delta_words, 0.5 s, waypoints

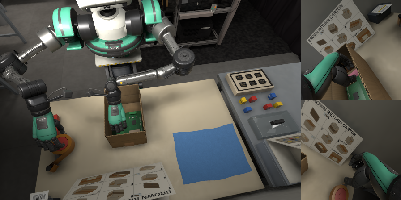R -348 645 208, 0 100 -1, 17 -1 -98, 40, tips 15 20 124, 21 74 126, 4 74 125, -12 74 122, -28 76 109. L -165 778 318, 1 100 -1, -12 1 99, 23, tips 15 -28 124, 21 -66 126, 4 -66 125, -13 -66 121, -27 -68 109. Base. Camera 1711, 0 86 51, 100 0 0

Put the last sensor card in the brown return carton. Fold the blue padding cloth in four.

R right 20 away 4 tipaway 0 open 1t500500500i500500500m500499500r500500500l500500500 L right 34 up 108 away 2 tipaway 0 open 1t500501501i500499500m500499500r500499500l500499500 B500500500
